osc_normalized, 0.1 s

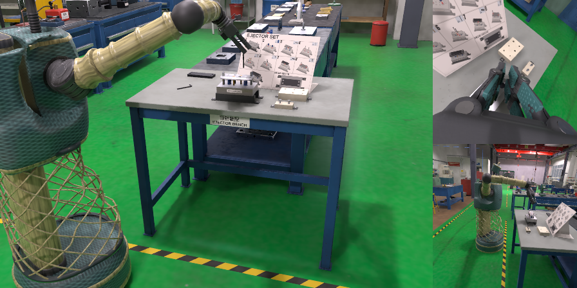R 870 -389 263, 53 -37 -76, -58 -82 0, 10. Base. Camera -621 -1765 706, 62 66 -42, 72 -69 -3

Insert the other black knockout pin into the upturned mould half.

[-0.027, 0.018, -0.062, 0.000, 0.000, 0.000, 1.00, 0.000, 0.000, 0.000]
